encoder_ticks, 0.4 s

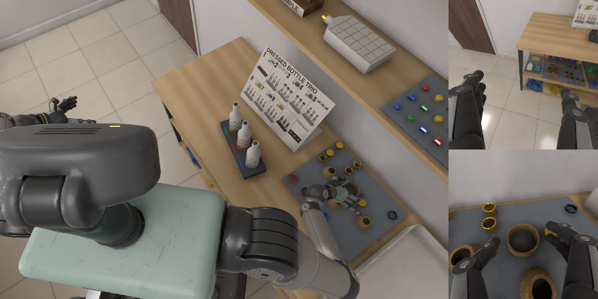R joints -14 41 -22 82 41 -51 148, 415 -625 58, 37 -74 -57, -85 -51 11, 78, tips 0 -49 145, 23 47 146, 0 47 146, -23 101 131. L joints 19 57 -14 43 -58 28 101, 565 576 172, 69 -46 -56, -58 -81 -6, 126, tips 0 76 145, 23 -74 146, 0 -73 147, -23 -74 147. Torso joints 905. Base. Camera 9 -179 1155, 42 9 -90, 15 -99 -3
1892,2519,1803,2980,2510,1470,3729,78,0,-49,145,23,47,146,0,47,146,-23,101,131,2264,2701,1893,2535,1390,2368,3192,126,0,76,145,23,-74,146,0,-73,147,-23,-74,147,905,0,0,2048

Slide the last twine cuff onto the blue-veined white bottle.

1924,2498,1791,2908,2480,1508,3753,68,0,-45,145,23,40,146,0,40,146,-23,103,128,2262,2701,1895,2536,1390,2368,3192,126,0,75,145,23,-74,147,0,-73,147,-23,-74,147,905,0,0,2048
